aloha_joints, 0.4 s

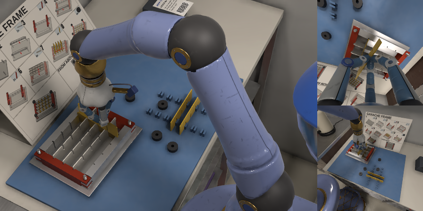R joints 13 27 4 100 -2 53 -90, 513 -83 928, -2 0 -100, 15 99 0, 0, tips 0 -9 146, 6 4 146, -6 4 146. Torso joints 503. Base. Camera 6 505 1912, 31 -55 -78, -88 -48 -2
[0.235, 0.474, 0.070, 1.751, -0.042, 0.934, -1.568, 0.00, 0.000, -0.009, 0.146, 0.006, 0.004, 0.146, -0.006, 0.004, 0.146, 0.503, 0.000, 0.000, 0.000]

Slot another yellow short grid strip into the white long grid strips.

[0.212, 0.530, 0.096, 1.696, -0.057, 0.927, -1.603, 0.00, 0.000, 0.002, 0.141, -0.007, -0.004, 0.138, 0.006, -0.004, 0.138, 0.503, 0.000, 0.000, 0.000]
